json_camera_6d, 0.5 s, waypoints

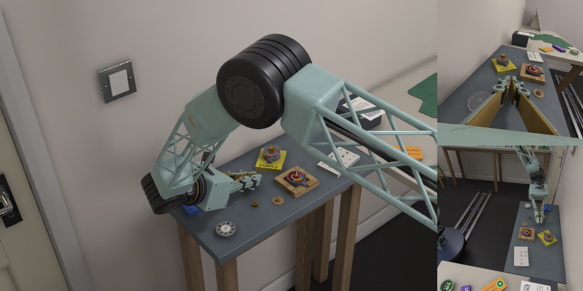R 94 93 1464, 65 -3 76, 71 38 -59, 4. Camera 990, -7 -80 -60
{"arm": {"position": [0.094, 0.093, 1.464], "rotation": [0.269, -0.925, -0.268, 0.711, 0.378, -0.592], "gripper": 0.004}}

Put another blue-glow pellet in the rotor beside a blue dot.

{"arm": {"position": [0.094, 0.095, 1.465], "rotation": [0.270, -0.924, -0.270, 0.713, 0.380, -0.589], "gripper": 0.000}}
